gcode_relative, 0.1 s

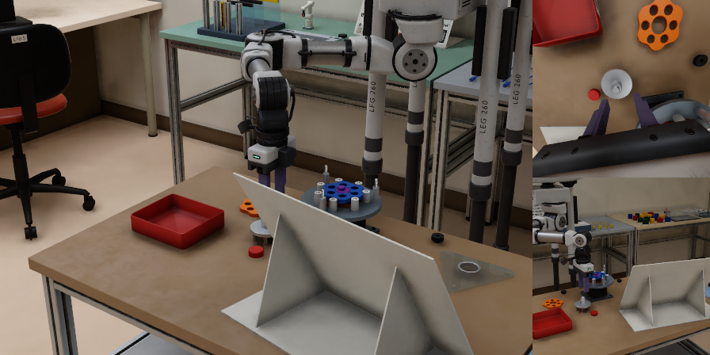R 742 -75 882, 1 0 -100, -100 0 -1, 42. Base. Camera 2000 778 1591, -75 -52 -40, -56 83 -1

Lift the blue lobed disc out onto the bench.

G91 G1 X-12.5 Y13.8 Z13.7 A0.0 B0.2 C-0.5 S76.0
